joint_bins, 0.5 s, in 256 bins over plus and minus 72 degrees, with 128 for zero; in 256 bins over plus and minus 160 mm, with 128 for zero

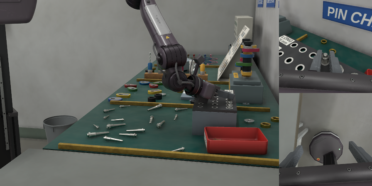R joints -8 1 -2 112 3 -104 24, 404 -215 1004, 0 0 -100, -41 -91 0, 110. L joints 66 56 -115 64 -41 -66 -4, 496 654 1019, 24 92 -31, 97 -26 -1, 17. Torso joints 945. Base. Camera 1348 -226 1311, -83 51 -23, 53 85 -1

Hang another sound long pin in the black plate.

128 128 128 128 128 128 128 255 128 128 128 128 128 128 128 74 128 128 128 128
